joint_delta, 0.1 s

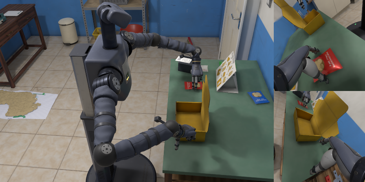R joints 24 74 -40 122 80 -45 -15, 434 -246 957, 5 7 -100, 62 78 9, 96, tips 15 -12 123, 23 106 124, 6 106 126, -10 40 66, -22 39 60. L joints 49 57 -63 59 116 -75 -100, 507 409 848, 0 -2 -100, -6 100 -2, 96, tips 15 12 123, 24 -105 124, 6 -106 125, -10 -40 66, -22 -40 60. Torso joints 760. Base. Camera 385 -1195 1987, -14 79 -60, 99 13 -6

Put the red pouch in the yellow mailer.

R499501500500500501500499t500500500i500500500m500500500r500500500l500500500 L489491502487499508490500t500500500i500501500m500500500r500500500l500500500 B500500500
